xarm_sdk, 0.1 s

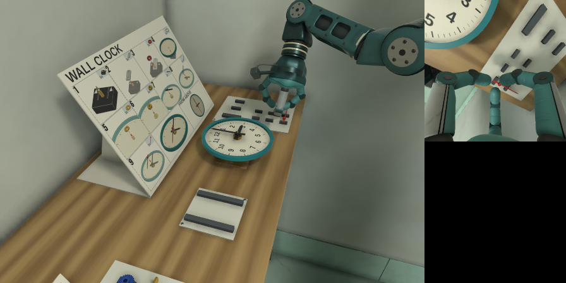R 479 231 918, 15 10 -98, 88 -46 9, 17, tips 0 -16 137, 15 8 137, -15 8 136. Base. Camera -207 576 1354, 79 -19 -58, -24 -97 -2
arm.set_servo_cartesian([479.3, 231.1, 917.8, 175.0, -8.8, 63.1])
arm.set_gripper_position(97)
arm.move_thumb(0.0, -16.5, 136.6)
arm.move_index(14.5, 8.4, 136.8)
arm.move_middle(-14.7, 8.5, 136.0)
base.move(0.0, 0.0, 0.0)

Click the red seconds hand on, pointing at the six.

arm.set_servo_cartesian([495.2, 203.2, 905.5, 179.1, -1.5, 63.2])
arm.move_thumb(0.0, -16.4, 136.7)
arm.move_index(14.4, 8.3, 136.8)
arm.move_middle(-14.1, 8.1, 136.0)
base.move(-0.2, 0.0, 0.0)
